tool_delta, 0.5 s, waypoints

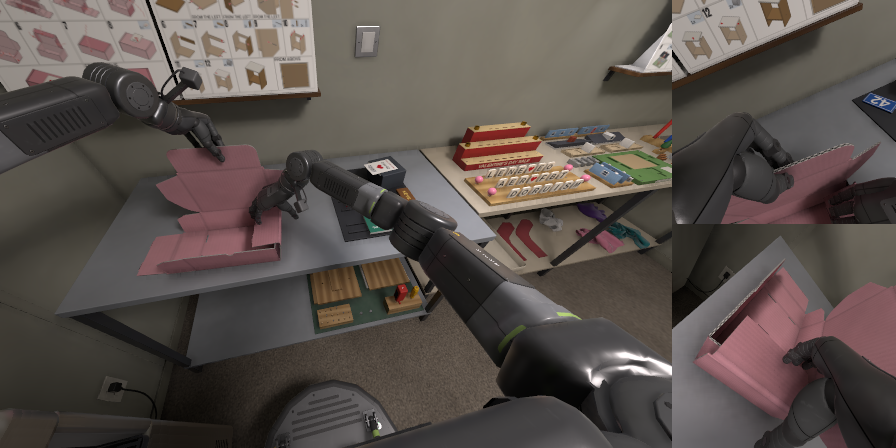R -178 491 481, -3 98 21, -99 0 -15, 96, tips 15 -12 123, 21 99 125, 4 106 125, -12 107 121, -28 103 103. L -288 300 527, 33 94 7, 20 0 -98, 0, tips 9 -35 124, 21 -46 124, 5 -49 123, -13 -49 122, -27 -50 109. Base. Head -12 44. Camera 1381, 1 73 68, 100 -1 0

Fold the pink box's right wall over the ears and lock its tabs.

R502493519500500500499t500500500i500498501m500500500r500499500l500501499 L500501504500501500500t504461481i497525485m500502499r501506497l500500500 B500500500
